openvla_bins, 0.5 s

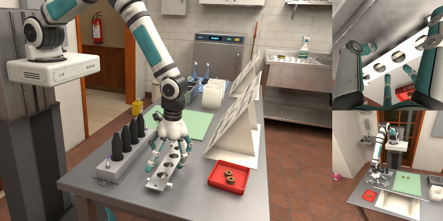R 15 163 856, -4 93 36, 94 15 -29, 85, tips 0 -51 146, 113 -37 129, 30 41 146, -30 41 146, -113 -37 129. Base. Camera 1348, 4 -93 -36

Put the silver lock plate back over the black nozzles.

128 132 129 128 128 128 123 128 132 128 128 128 128 126 125 128 130 125 128 128 128 128 128 128 128
